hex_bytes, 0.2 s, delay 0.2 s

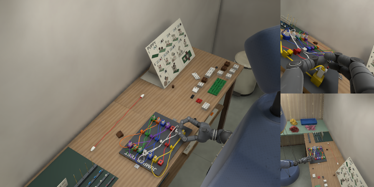R 198 1379 1162, -95 3 30, 26 -44 86, 0, tips 0 -11 160, 15 0 155, -15 14 163. Base. Camera 1445, -1 69 72, 100 1 0

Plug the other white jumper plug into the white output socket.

7E17F181281F7DE7C8FFF800800800800800800800800800800800800
